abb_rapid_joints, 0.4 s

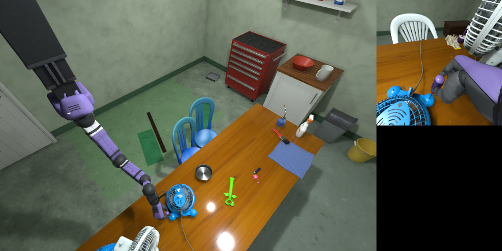R joints -11 23 79 25 -63 39, 634 77 959, 21 42 -88, 72 -68 -15, 1, tips 8 31 120, 17 61 122, 7 32 70, -8 28 64, -17 31 56. Torso joints 409. Base. Camera 967 -40 2238, -48 44 -76, 68 73 0
MoveAbsJ [-10.7,22.7,78.7,24.7,-63.3,39.2], vmax, fine, tool0;
g_MoveTo 0.8;
Set_thumb [8.0,31.2,120.1];
Set_index [17.0,61.4,122.2];
Set_middle [6.6,32.5,69.9];
Set_ring [-8.0,28.5,64.4];
Set_little [-16.9,31.1,56.2];
Set_torso [409.0];
Set_base [0.0,0.0,0.0];

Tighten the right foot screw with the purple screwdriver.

MoveAbsJ [-6.3,21.0,78.9,8.0,-61.9,45.1], vmax, fine, tool0;
g_MoveTo 0.0;
Set_thumb [19.4,68.8,100.7];
Set_index [23.7,22.6,103.2];
Set_middle [6.6,31.7,70.3];
Set_ring [-8.2,28.6,63.4];
Set_little [-16.4,31.1,57.0];
